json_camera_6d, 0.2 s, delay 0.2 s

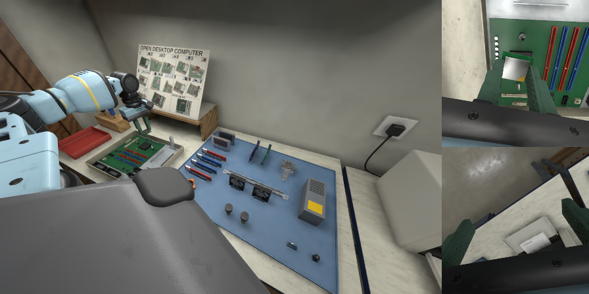R 402 233 -101, 0 75 66, -66 -50 56, 110. L -350 -80 676, 1 75 66, -58 54 -61, 29. Base. Head 49 41. Camera 508, 0 -75 -66
{"right": {"position": [0.402, 0.233, -0.101], "rotation": [-0.752, 0.437, -0.493, -0.659, -0.498, 0.564], "gripper": 0.110}, "left": {"position": [-0.350, -0.080, 0.676], "rotation": [0.814, 0.376, -0.443, -0.581, 0.538, -0.611], "gripper": 0.029}, "base": [0.000, 0.000, 0.000], "head": [0.851, 0.721]}

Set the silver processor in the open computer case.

{"right": {"position": [0.402, 0.232, -0.101], "rotation": [-0.752, 0.437, -0.493, -0.659, -0.497, 0.564], "gripper": 0.110}, "left": {"position": [-0.382, -0.057, 0.704], "rotation": [0.902, 0.276, -0.331, -0.431, 0.594, -0.679], "gripper": 0.000}, "base": [0.000, 0.000, 0.000], "head": [0.850, 0.721]}
